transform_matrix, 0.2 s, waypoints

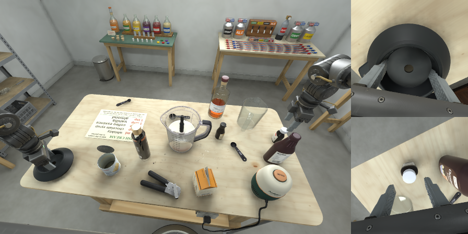R 617 -482 141, -1 -1 -100, -97 23 1, 58. L 385 592 37, -1 0 -100, -73 -68 1, 82. Base. Head 5 49. Camera 128 7 692, 66 6 -75, 9 -100 0
right matrix: -0.227 -0.974 -0.010 0.617 -0.974 0.227 -0.008 -0.482 0.010 0.008 -1.000 0.141; gripper: 0.058
left matrix: 0.680 -0.733 -0.006 0.385 -0.733 -0.680 -0.002 0.592 -0.003 0.005 -1.000 0.037; gripper: 0.082
base: 0.000 0.000 0.000
head: 0.086 0.849

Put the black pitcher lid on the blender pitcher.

right matrix: -0.228 -0.974 -0.009 0.617 -0.974 0.228 -0.007 -0.482 0.009 0.007 -1.000 0.141
left matrix: 0.680 -0.733 -0.006 0.385 -0.733 -0.680 -0.001 0.592 -0.003 0.005 -1.000 0.038; gripper: 0.089
